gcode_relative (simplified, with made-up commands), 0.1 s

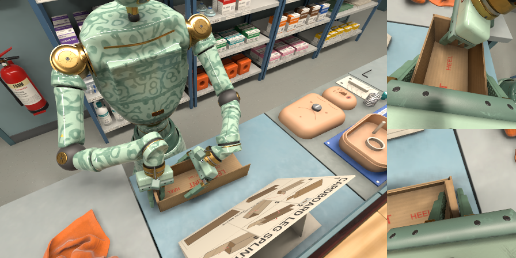R 520 -160 26, 38 -24 -90, -10 -97 22, 24. L 505 -53 55, -9 -80 -59, -99 11 -1, 110. Base. Camera 835 -177 722, -58 31 -75, 48 88 -2

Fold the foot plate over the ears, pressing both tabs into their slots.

T1 G91 G1 X0.2 Y2.6 Z-1.3 A2.4 B-0.3 C-0.1 S22.1
